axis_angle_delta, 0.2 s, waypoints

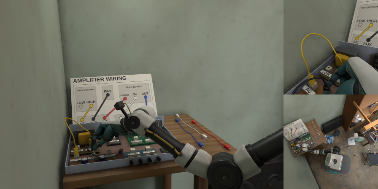R 771 -67 64, 41 57 -71, 87 -47 13, 2, tips 16 34 124, 17 57 126, 7 45 63, -10 43 56, -22 42 51. Base. Camera 212 558 440, 48 -85 -22, -87 -49 -2

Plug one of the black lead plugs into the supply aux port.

position: 0.4 0.0 -0.5; rotation: 0.25 -0.10 0.96 0.3; gripper: 0.0; thumb: 0.1 1.0 -0.3; index: 0.2 -1.2 -0.4; middle: 0.0 0.0 0.0; ring: 0.0 0.0 0.0; little: 0.1 0.0 0.1
base: 0.0 0.0 0.0
